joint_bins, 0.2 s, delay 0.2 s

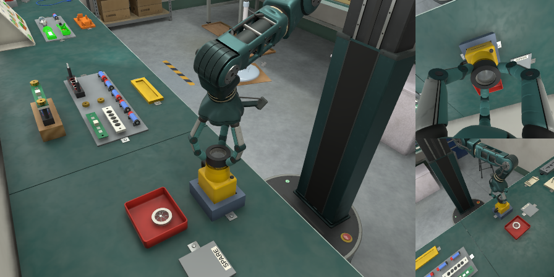R joints -18 48 32 -15 -109 -28, 555 135 156, 10 8 -99, 70 70 13, 52, tips 0 -33 152, 31 18 152, -30 17 152. Torso joints 840. Base. Camera 853 607 636, -39 -68 -62, -87 49 1

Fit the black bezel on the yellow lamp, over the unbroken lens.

133 124 137 171 132 212 63 128 128 128 128 128 128 128 128 128 128 128 128 128
